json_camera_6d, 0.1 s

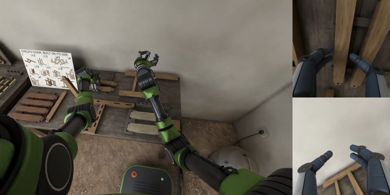R 27 -256 738, 39 -65 65, 87 49 -2, 43, tips 0 -31 145, 12 30 147, -12 30 147. L -400 -87 1024, -1 57 82, 10 -82 57, 41, tips 0 30 145, 12 -28 146, -12 -28 147. Base. Head 8 55. Camera 1630, 0 -57 -82
{"right": {"position": [0.027, -0.256, 0.738], "rotation": [0.306, -0.573, -0.760, 0.870, 0.493, -0.022], "gripper": 0.043, "thumb": [0.000, -0.031, 0.145], "index": [0.012, 0.030, 0.147], "middle": [-0.012, 0.030, 0.147]}, "left": {"position": [-0.400, -0.087, 1.024], "rotation": [-0.995, -0.083, 0.051, 0.098, -0.819, 0.566], "gripper": 0.041, "thumb": [0.000, 0.030, 0.145], "index": [0.012, -0.028, 0.146], "middle": [-0.012, -0.028, 0.147]}, "base": [0.000, 0.000, 0.000], "head": [0.139, 0.961]}

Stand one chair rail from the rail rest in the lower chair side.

{"right": {"position": [0.026, -0.256, 0.738], "rotation": [0.306, -0.573, -0.760, 0.870, 0.493, -0.022], "gripper": 0.043, "thumb": [0.000, -0.030, 0.145], "index": [0.012, 0.030, 0.147], "middle": [-0.012, 0.030, 0.146]}, "left": {"position": [-0.400, -0.080, 1.032], "rotation": [-0.995, -0.084, 0.050, 0.098, -0.820, 0.564], "gripper": 0.032, "thumb": [0.000, 0.025, 0.145], "index": [0.012, -0.023, 0.146], "middle": [-0.012, -0.023, 0.147]}, "base": [0.000, 0.000, 0.000], "head": [0.139, 0.961]}
